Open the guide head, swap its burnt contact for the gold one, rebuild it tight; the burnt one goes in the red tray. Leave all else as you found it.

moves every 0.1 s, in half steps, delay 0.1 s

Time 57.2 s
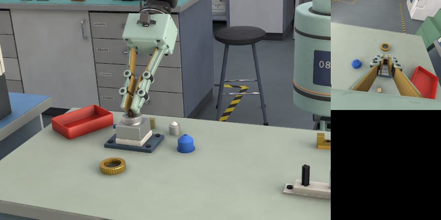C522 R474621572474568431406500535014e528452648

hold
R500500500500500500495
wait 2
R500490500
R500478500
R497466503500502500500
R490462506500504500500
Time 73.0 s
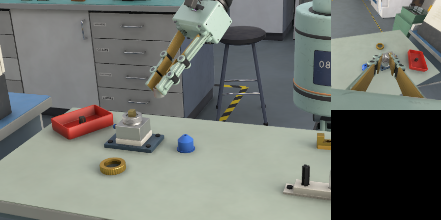C522 R490611579443564449433500575028e551440633

R428508466503504497500
R454518479
R478532489
R495528497
R500518500
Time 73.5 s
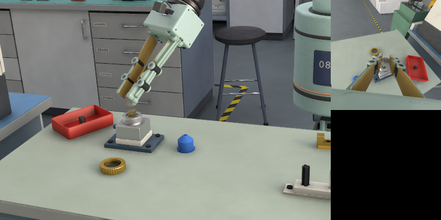C522 R474614572444567452435500576028e547444633

hold
R500502500
hold
hold
R500502500
R500506500
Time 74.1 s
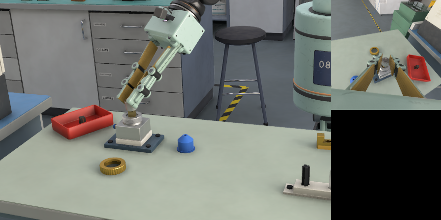C522 R474616572443566451435500576028e545446632

R500508500
R500508500
R500508502
R500510502
R500510502
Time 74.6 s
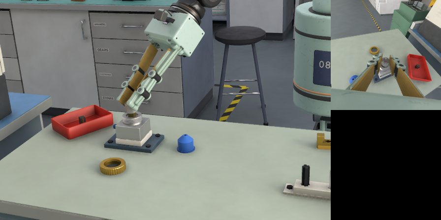C522 R474618572443566451435500576028e544448631

R500508502
R500508502
R500506500
R500504498
hold
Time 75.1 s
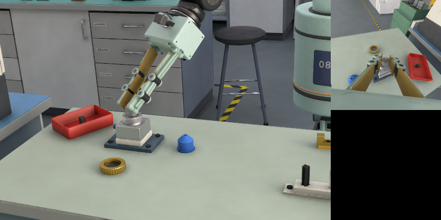C522 R474620572443566451435500576028e543449630

R501504496
R503502497
R501500496
R500500498
R498500500498500501500
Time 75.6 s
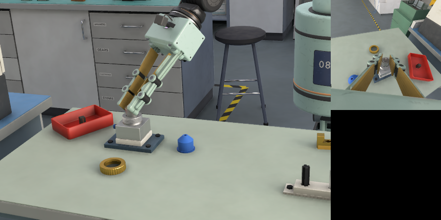C522 R474621571443566452435500576028e543450629

R498500500497500503500
R498502501497500505500
R500504502494500507500
R501506502492500508500
R504506501492500508500
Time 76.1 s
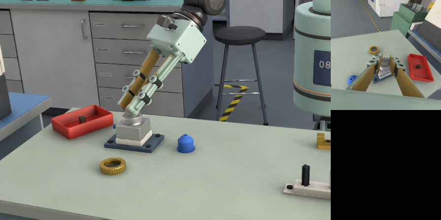C522 R474621572440563450435500576028e541452628

R503504503494500507500
R502504500497500503500
R500502500
hold
hold
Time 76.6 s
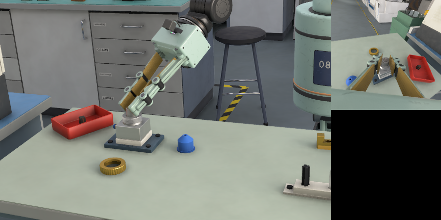C522 R474622572437557447435500576028e539456626

R500502500500500500516
hold
hold
hold
hold
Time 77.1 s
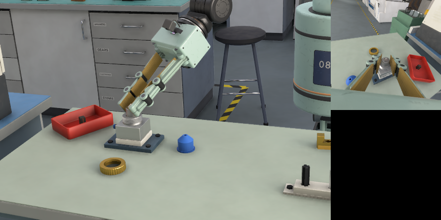C522 R474622572437557447435500576045e539456626

hold
R501496502
R507486506
R520472511
R540458512500498500500
R562458500500494502516
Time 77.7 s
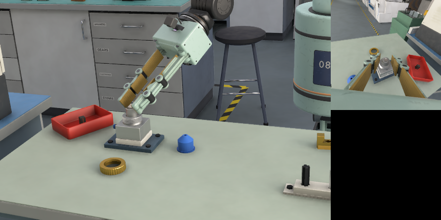C522 R476619573437557447435500576044e541453627

R581476478500490502500
R594496459500486500500
R599508454498486500500
R590524458498486500500
R573550462500488500500
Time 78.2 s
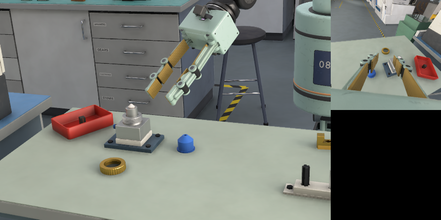C522 R497614568442556442429500571060e552448622

R549566475500490498500
R526566488
R509552498
R502532499500498498500
R500514500
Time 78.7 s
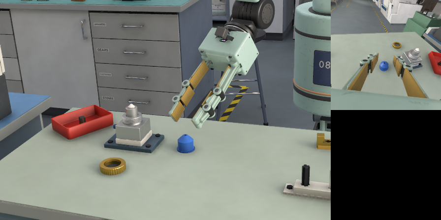C522 R509629562446557438425500566060e549463608

hold
hold
hold
R498508500
R497518497
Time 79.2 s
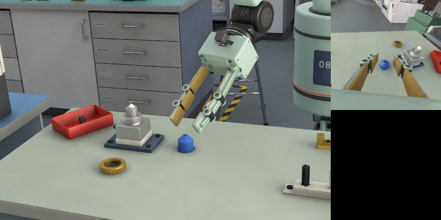C522 R509629562446557438425500566060e549463608

R496530493
R494536492
R494538492
R493534494
R497522495
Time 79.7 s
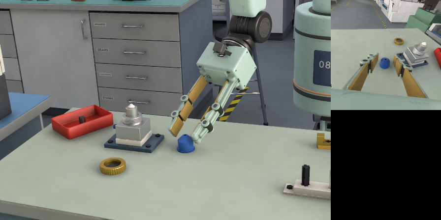C522 R507637561446557438425500566060e545471604

R499512498
hold
hold
R500500500500500500474
hold
hold
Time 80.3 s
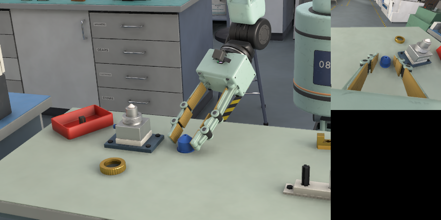C522 R507640560446557438425500566060e544474603

hold
hold
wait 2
R500500500500500500494
hold
hold
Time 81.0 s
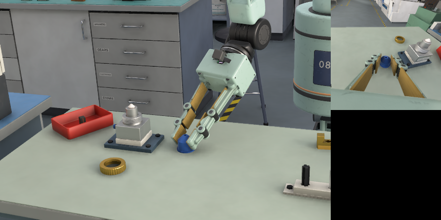C522 R507640560446557438425500566037e544475603

hold
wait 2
R500488500
R500474500
R500450500
R500430500500500500500
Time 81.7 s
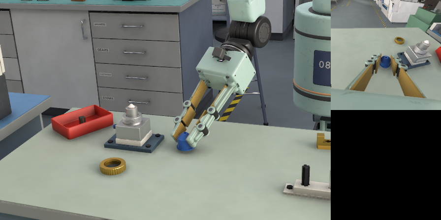C522 R507638560446557438425500566037e545472604

R498410501500500502500
R491402504498500501500
R471408510498504501500
R453418518498506500500
R430444525500510500500
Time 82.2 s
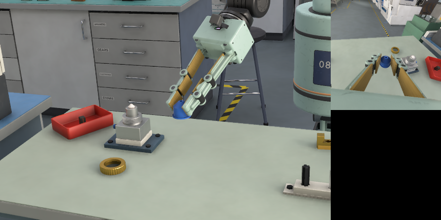C522 R504616561445556438425500567037e554450617

R414466533500512500500
R405488537500514500500
R407498536502514500500
R423508529502512500500
R443518523502510500500
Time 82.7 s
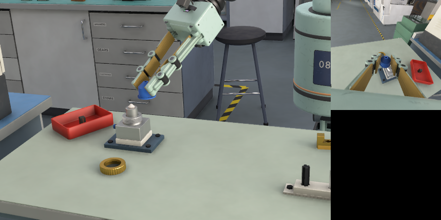C522 R481608570440557444433501574037e548444632

R468528513
R488536505
R498530500
R502516500
R502506500
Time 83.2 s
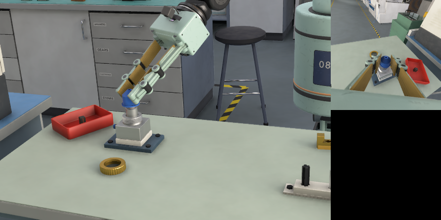C522 R474614572438557447435500576037e543450630

hold
hold
R500502500
R500508500
R500512500
R500512500
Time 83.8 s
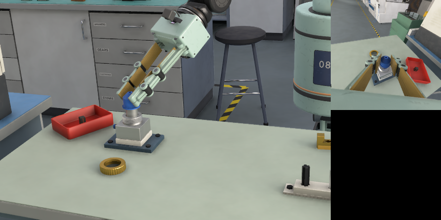C522 R475616572438557447435500576037e542451629

R500510500
R500512500
R500512500
R500512500
R500512500
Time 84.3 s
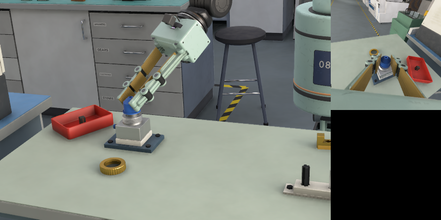C522 R475619572438557447435500576037e540454628

R500512500
R500508500
R500504500
hold
hold
R500500500
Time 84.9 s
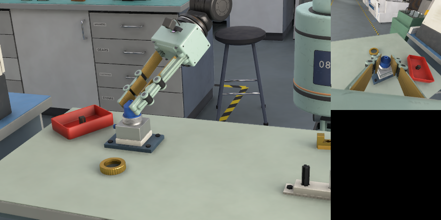C522 R475621572438557447435500576037e539455627

hold
hold
hold
R500500500500500500520
hold
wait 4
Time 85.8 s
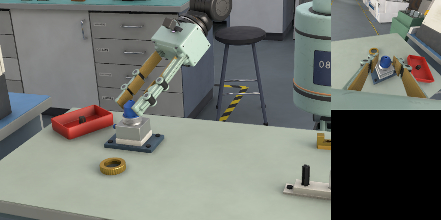C522 R475621572438557447435500576058e539455627

R500498500502500500500
R503494503506498499500
R509482506510494500500
R514468511518488500500
R516460510527484500500
R512458501531480499500
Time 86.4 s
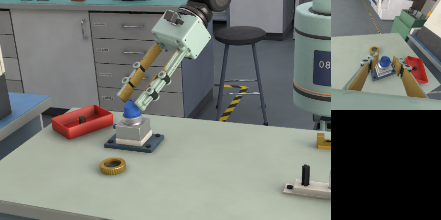C522 R477615574441563450429490570057e546446632

R503468486533478498500
R491480469533476498500
R482490453531474499521
R478496444529474499500
R477498441527474498500
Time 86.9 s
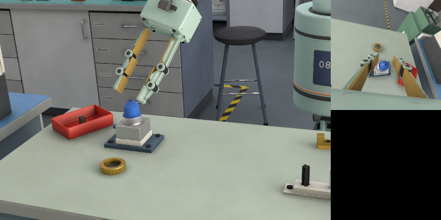C522 R475610567451576457417474550060e553438635

R475500439527472498500
R473500440525472500500
R475500441525470498500
R477504443523470497500
R478508447523472497500
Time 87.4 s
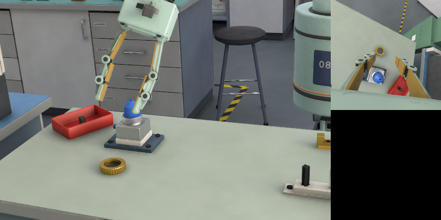C522 R468610550464587467407468516078e552444627

R482512453522472495500
R483518459522472495500
R486526466522472493500
R490534473521472491500
R492538480521472489500
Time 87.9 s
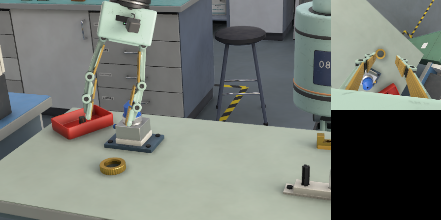C522 R464615540477595479404473487079e547453620

R493544486519472488500
R496550491519474488500
R497554497520474486500
R500552498518476486500
R500546500513480487500
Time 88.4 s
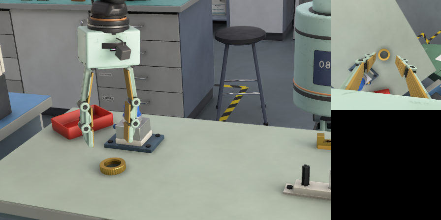C522 R463627537493600494409491459079e538472610

R501534502511486490500
R500520502505492495500
R500510498502496499500
R500502500500498500500
hold
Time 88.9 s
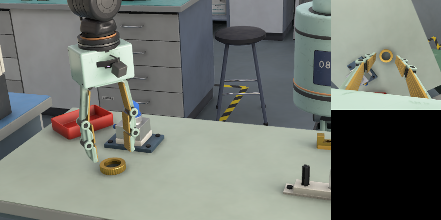C522 R463634538500600501413500451078e534484606

hold
R500500500
R500502500
R500508500
R500520500
R500532500
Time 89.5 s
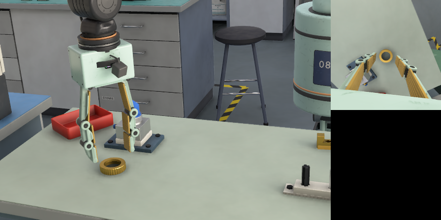C522 R463635538500600500413500450078e533484605

R500538500
R500530500
R500520500
hold
hold
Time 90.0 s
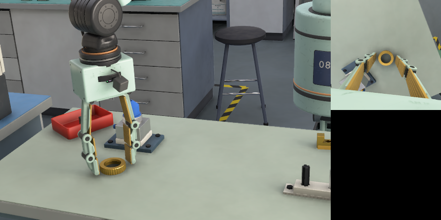C522 R463642538500600500413500450079e532488604

R500500500
R500500500500500500469
hold
hold
hold
hold
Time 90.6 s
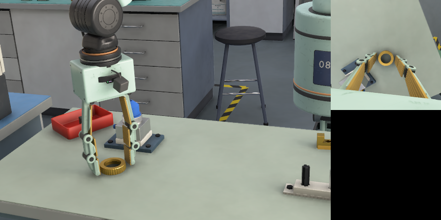C522 R463642538500600500413500450068e532488604

hold
hold
hold
hold
hold
R500492500500496500500
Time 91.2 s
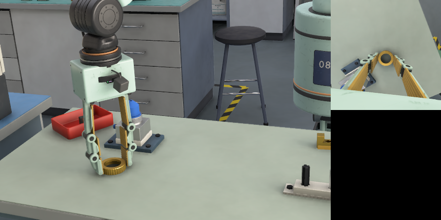C522 R463642538500600500413500450059e532488604

R500484500500490500500
R500468500498482501500
R500454500497476503500
R500440500497470503500
R500436500497466505500
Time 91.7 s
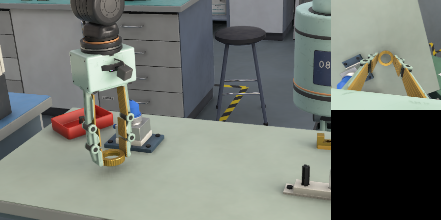C522 R463634538498600498422497438059e534483606

R500438500497464505500
R500436500497464505500
R501440504499466504500
R504446511501466504500
R504452517501464504500
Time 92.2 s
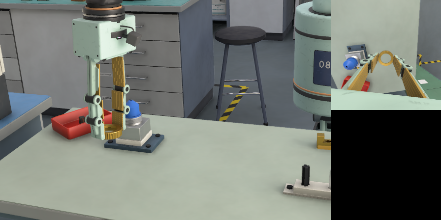C522 R463618538494600494446492416059e539470611

R507456522501464502500
R508462529501464502500
R512468536504464501500
R514476544504464501500
R517482551506464499500
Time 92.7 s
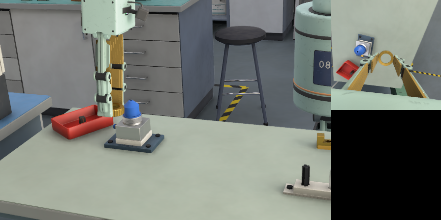C522 R465608546492599493477491403059e543459618

R519490558507466497500
R520494564509466496500
R519498568507464496500
R521500567507464496500
R519508560507466496500
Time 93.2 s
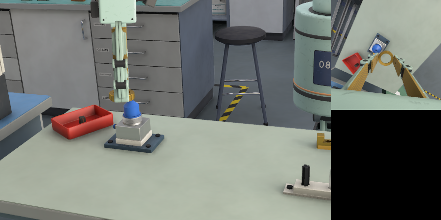C522 R470607562495600495511496401059e545451626

R515516551507466496500
R509530533507468496500
R505538514505470497500
R501538502505476497500
R500532500504482499500
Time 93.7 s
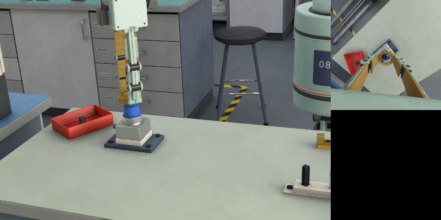C522 R473615571500600500541500409059e542452628

R500520500502488500500
R500512500500494500500
hold
R500498500
hold
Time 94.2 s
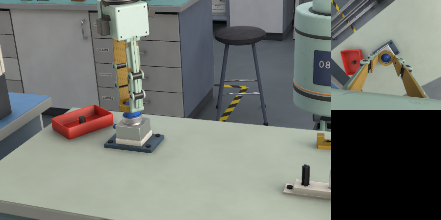C522 R473618571500600500546500411059e541454627

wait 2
R500504500
R500508500
R500512500
R500510500
R500510500
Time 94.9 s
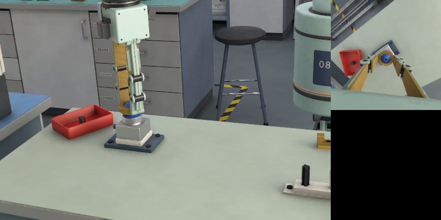C522 R473620571500600500546500411059e540455626

R500510500
R500512500
R500512500
R500512500
R500510500
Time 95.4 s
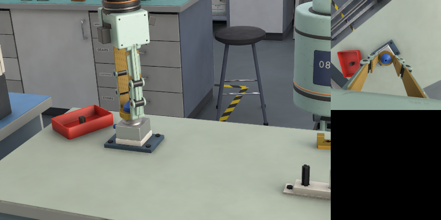C522 R473623571500600500546500411059e539457625

hold
R500504500500498500500
hold
hold
R500504500500534500500
R500504500500570500500
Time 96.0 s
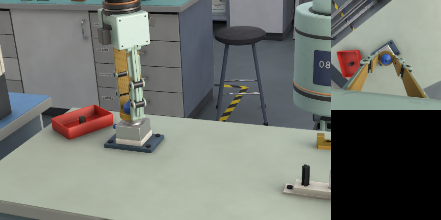C522 R473623571500600500547500412059e539457625

R500504500500584500500
R500504500500584500500
R500504500500584500500
R500504500500584500500
R500504500500584500500
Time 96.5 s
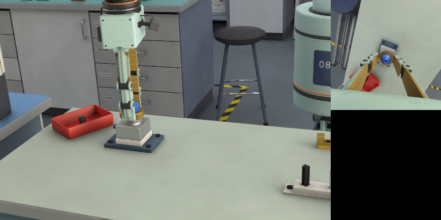C522 R473623571500600500478500402059e539457625

R500504500500584500500
R500504500500586500500
R500504500500584500500
R500504500500584500500
R500504500500584500500
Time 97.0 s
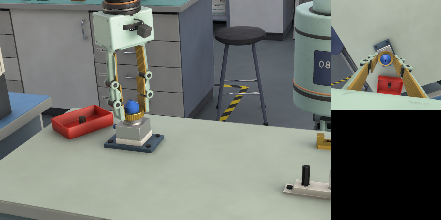C522 R473623571500600500416500445059e539457625

R500504500500586500500
R500504500500586500500
R500504500500584500500
R500504500500584500500
R500504500500584500500
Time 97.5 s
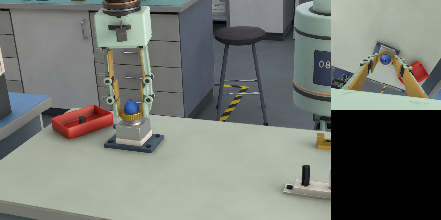C522 R473623571500600500402500519059e539457625

R500504500500584500500
R500504500500584500500
R500504500500586500500
R500504500500586500500
R500504500500584500500
